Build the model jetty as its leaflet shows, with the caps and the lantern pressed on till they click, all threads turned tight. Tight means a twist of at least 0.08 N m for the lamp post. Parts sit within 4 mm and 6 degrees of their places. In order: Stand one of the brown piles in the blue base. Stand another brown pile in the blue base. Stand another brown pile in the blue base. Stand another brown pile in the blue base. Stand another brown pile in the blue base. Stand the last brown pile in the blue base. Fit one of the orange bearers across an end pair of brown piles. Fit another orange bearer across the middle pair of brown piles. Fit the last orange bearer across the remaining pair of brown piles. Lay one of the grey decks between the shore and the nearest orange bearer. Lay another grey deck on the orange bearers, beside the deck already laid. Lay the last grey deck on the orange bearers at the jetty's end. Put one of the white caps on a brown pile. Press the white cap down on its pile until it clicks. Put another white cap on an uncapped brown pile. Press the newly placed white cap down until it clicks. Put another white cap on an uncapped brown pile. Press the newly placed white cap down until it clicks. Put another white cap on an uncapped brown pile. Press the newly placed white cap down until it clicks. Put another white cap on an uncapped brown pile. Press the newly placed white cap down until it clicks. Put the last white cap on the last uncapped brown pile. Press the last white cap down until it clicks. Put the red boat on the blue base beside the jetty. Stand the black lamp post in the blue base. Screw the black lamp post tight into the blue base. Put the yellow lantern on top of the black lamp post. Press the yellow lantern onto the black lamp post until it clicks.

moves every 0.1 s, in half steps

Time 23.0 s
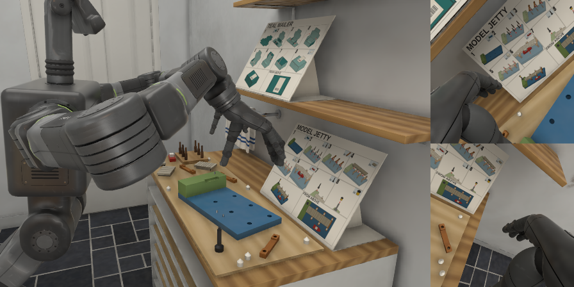C516 R520560429500600500598500520096t515488623i521606624m504606625r487607622l472604602e472527349 L511569535500600500402500480096t515512623i521394624m504394625r487393622l472396602e436536590

Li502500500m502500500r501555484l504540505
Lr502561458l507563484
Li502500500r502541445l506553458
Lr501515460l503526456
Ll501504471
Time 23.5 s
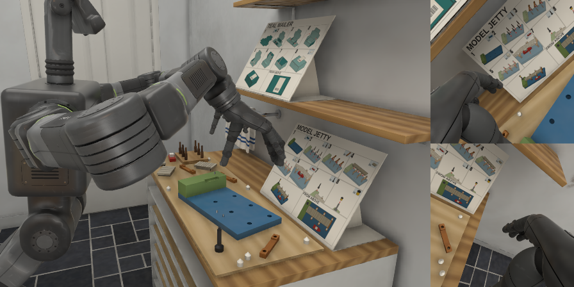C516 R520560429500600500598500520096t515488623i521606624m504606625r487607622l472604602e472527349 L511569535500600500402500480096t515512623i524395624m506394625r490460571l479462571e436536590

Lr501500496
L497494500t500497501i500506501m500503500l500500495
L498480503t500491501i500512501m500509500
L493470515500498500500t500489501i500514501m500512500r500499499
L481482554500494500500t500489500i500512500m500512500
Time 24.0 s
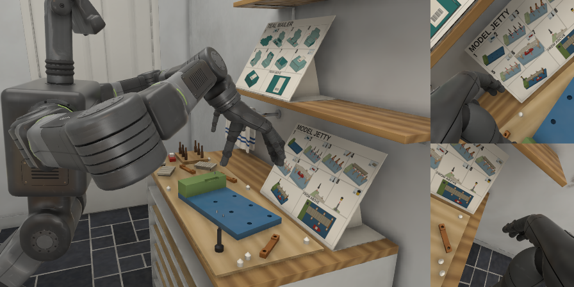C516 R520560429500600500598500520096t515488623i521606624m504606625r487607622l472604602e472527349 L511566536500600500402500480086t515504624i524406626m506402625r490460567l478461560e435535590

L469504595500490500500t500489500i500511500m500512500
L461520624500488500500t500487500i500511500m500512500
L460526629500488500500t500486500i500511500m500512500
L459530630500488500500t500488500i500510500m500512500
L459532630500488500500t500491500i500505500m500505500
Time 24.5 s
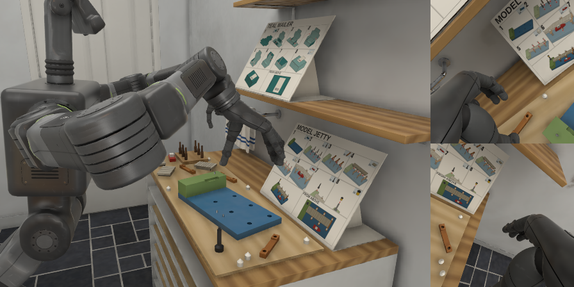C516 R520560429500600500598500520096t515488623i521606624m504606625r487607622l472604602e472527349 L502571564500600500404500471050t515486624i524423626m506420625r490460566l478461560e413540599

L459532628500486500500t500497500i500503500m500505500
L460534626500486500500t500498500m500503500
L460536626500488500500t500495499i500505499m500504499
L460538629502488501500t501478495i499512497m500511497r500500498l501499498
L463540626503488500500t500495499i500503499m500503499r499500500l501500500
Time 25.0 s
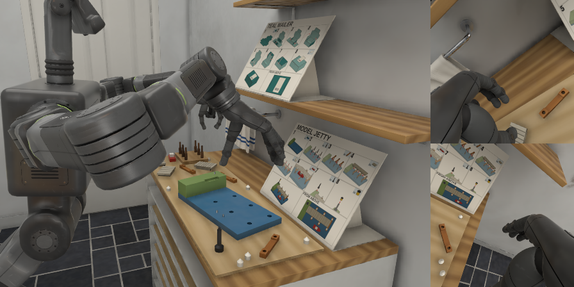C516 R520560429500600500598500520096t515488623i521606624m504606625r487607622l472604602e472527349 L493580596500600499408500461033t515476623i524430625m506427624r490459566l478461559e393542600

L463542626501486498500t500504501i500496501m500498501r500500501
L461544624500486500500
L462546623500486500500
L464548621502488501500
L462550623503488500500
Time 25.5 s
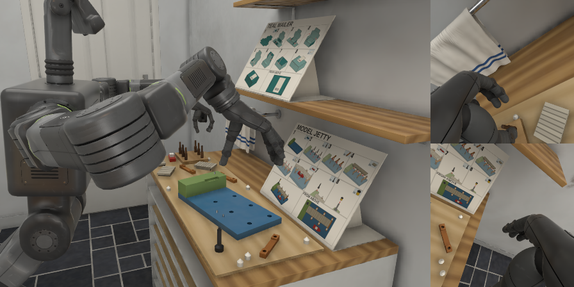C516 R520560429500600500598500520096t515488623i521606624m504606625r487607622l472604602e472527349 L483592627500600499413499451039t515480624i524426626m506426625r490460566l479461560e385542600

L462550620501488498500
L463550618501488498500
L466550615500488500500
L469546605502488501500
L477534578e536508503
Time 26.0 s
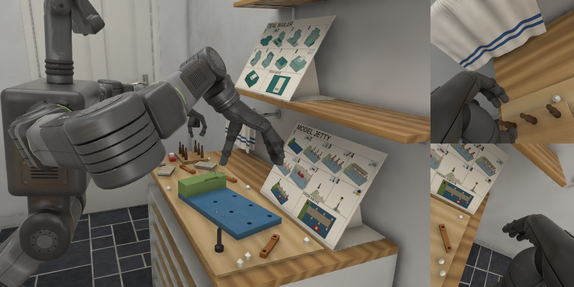C516 R520560429500600500598500520096t515488623i521606624m504606625r487607622l472604602e472527349 L475605657500600499418499442039t515480624i524426626m506426625r490460566l479461560e391545600

L485520549503494500500e526502503
L493506522
hold
hold
hold
hold
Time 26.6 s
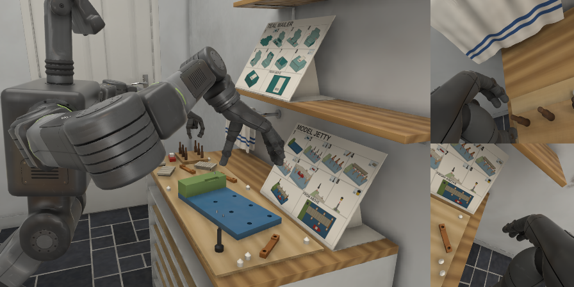C516 R520560429500600500598500520096t515488623i521606624m504606625r487607622l472604602e472527349 L472608663500600500420500440039t515480624i524426626m506426625r490460566l479461560e394545600

hold
hold
L502496497
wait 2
L500498497
hold
Lt500499500i500501500
L500518497t500495500i500506500m500505500
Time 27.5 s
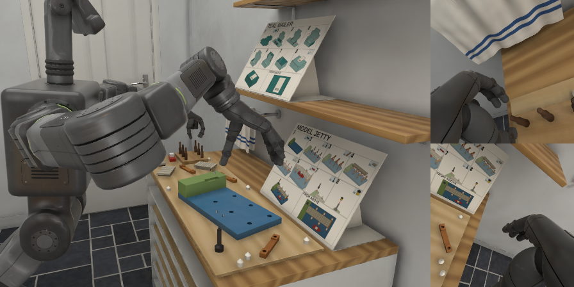C516 R520560429500600500598500520096t515488623i521606624m504606625r487607622l472604602e472527349 L473608663500600500420500440039t515480624i524426626m506426625r490460566l479461560e394545600

L500550497
L500570497t500495500i500506500m500505500
L500568497t500496500i500506500m500505500
L498546499t500496500i500506500m500505500
L500520497t500496500i500506500m500505500
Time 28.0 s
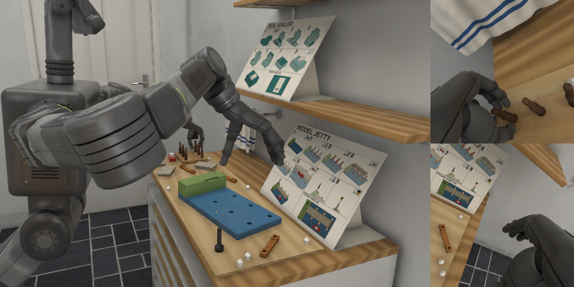C516 R520560429500600500598500520096t515488623i521606624m504606625r487607622l472604602e472527349 L473621663500600500420500440026t516474624i524434626m506432625r490460566l479461560e398549600

Lt499496500i500506500m501505500
L500496497500500500500t499496500i500506500m501505500
Lt500496500i500506500m500505500
Lt500496500i500506500m500505500
Lt500495500i500506500m500505500
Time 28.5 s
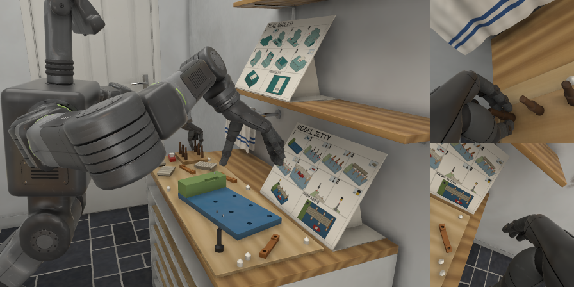C516 R520560429500600500598500520096t515488623i521606624m504606625r487607622l472604602e472527349 L473622663500600500420500440010t515468624i524444626m506441625r490460566l479461560e398549600

Lt500495500i500506500m500505500
Lt500498499i500502499m500501499
Lt501493498i499504498m499503498r500500498l500500499
L498490499t501487495i498505497m499506496r500500497l500500497
L498476499
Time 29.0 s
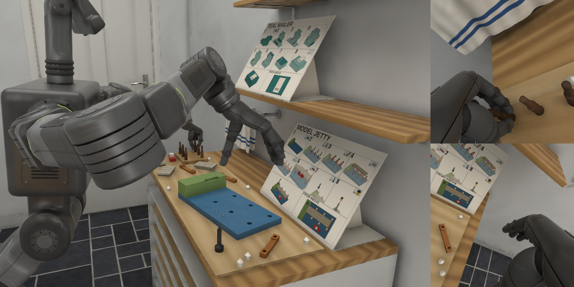C516 R520560429500600500598500520096t515488623i521606624m504606625r487607622l472604602e472527349 L473622663500600500420500440006t515466624i524448625m506442625r490460566l479461559e398549600

L500454500t501490497i499504499m500506498r500500497
L500434497r500500497l501499497
L505416484
L511402460500502500500r500500497
L523410429500506500500r500500497l500500498
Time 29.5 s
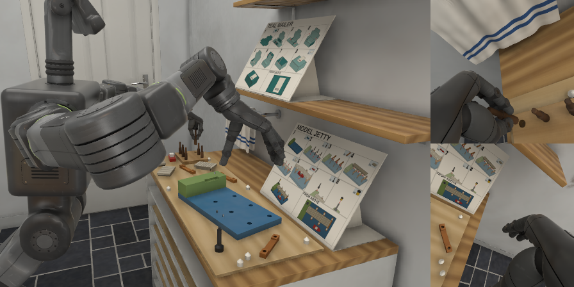C516 R520560429500600500598500520096t515488623i521606624m504606625r487607622l472604602e472527349 L473609661500600500420500440004t515465624i524448626m506442626r491460561l479460555e392545600

L532434398500508500500t501490497i499504498m500507497l500500498
L539464378500508500500t501488496i498505498m500508496r499499497l500500498
L542486368499508502500t501487496l500499498
L545498365497508500500
L544504362497508500500m499508496r500499499
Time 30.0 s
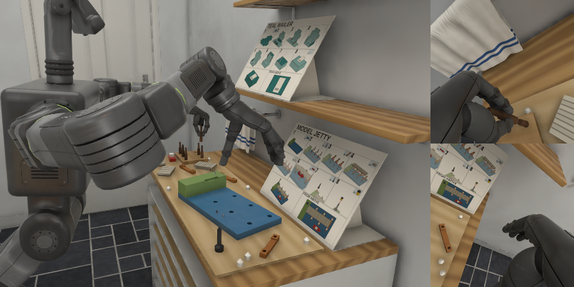C516 R520560429500600500598500520096t515488623i521606624m504606625r487607622l472604602e472527349 L483598632500600500416500446004t515465624i523448625m507443625r490459557l479459552e386543600

L543504364498508499500l500499499
L543502364500508500500
L544500362500508500500r500499499e545504504
L545502365499508502500e554504502
L543502366500510500500e563500501
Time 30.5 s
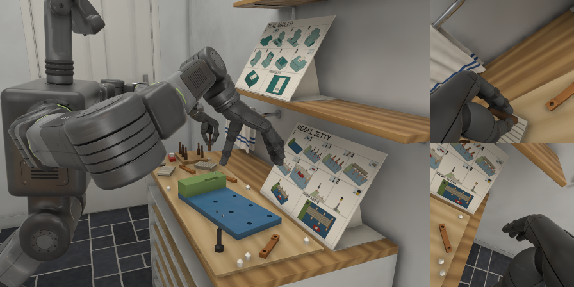C516 R520559429500600500598500520096t515488623i521606624m504606625r487607622l472604602e472527349 L494599598500600500412500452004t515464624i523448625m506443625r490458556l478458551e395544600

L542504365500510500500e571506497
L543502364500508500500e585506492
L543502366497508500500t500489496i499505498r500499500
L543504366497508500500t500487496
L542506365500508500500t500489497i499504498
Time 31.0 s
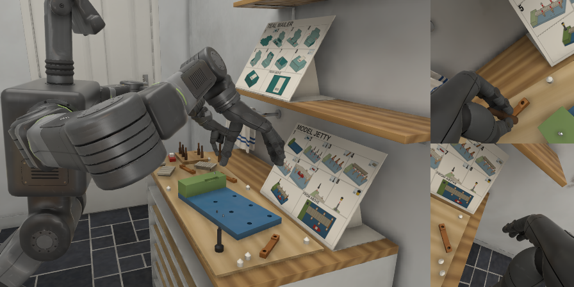C516 R520560429500600500598500520096t515488623i521606624m504606625r487607622l472604602e472527349 L505600566500600500409500458004t515465624i523449625m506443625r490457556l478458551e415546598

L542516365500508500500t500491498i500503499m500506497
L541528370500508500500e608520453
L538544380500508500500t500491497e600526446
L535558387500508500500m500507497e590532443
L523560419
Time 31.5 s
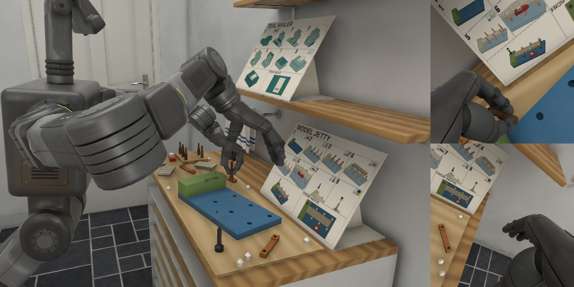C516 R520560428500600500598500520096t515488623i521606624m504606625r487607622l472604602e472527349 L515609535499600500407499464004t515465624i524449625m506442625r490457556l478458551e441552587

L512552456
L501534488t500490497
L498518499
hold
L497498500
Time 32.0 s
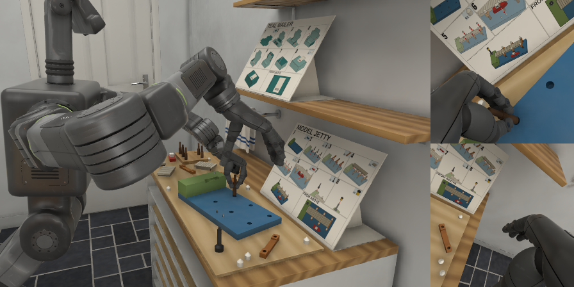C516 R520560428500600500598500520096t515488623i521606624m504606625r487607622l472604602e472527349 L517617529499600500406499465004t515465624i524449625m506442625r490457556l478458551e445556582

hold
hold
L500500500
L501500498
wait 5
L496500502
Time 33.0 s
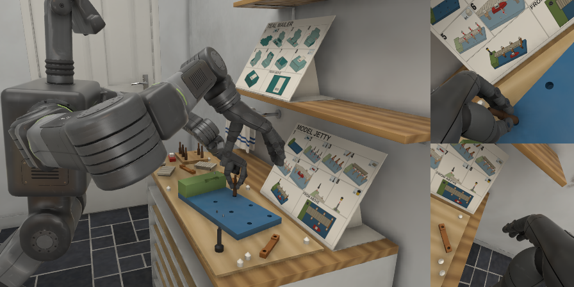C516 R520560428500600500598500520096t515488623i521606624m504606625r487607622l472604602e472527349 L517617529499600500406499465004t515465624i524449625m506442625r490457556l478458551e445557582

hold
Lm499508496
L499498502
hold
hold
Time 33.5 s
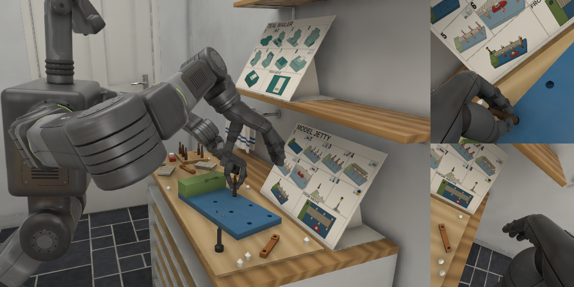C516 R520560428500600500598500520096t515488623i521606624m504606625r487607622l472604602e472527349 L517617529499600500406499465004t515465624i524449625m505443625r490457556l478458551e445557583

hold
L498500499t500489496m500508496
L498504499i498503498
L498510499
L497508500t500489496i499504498m500509496
L497504500i499504499
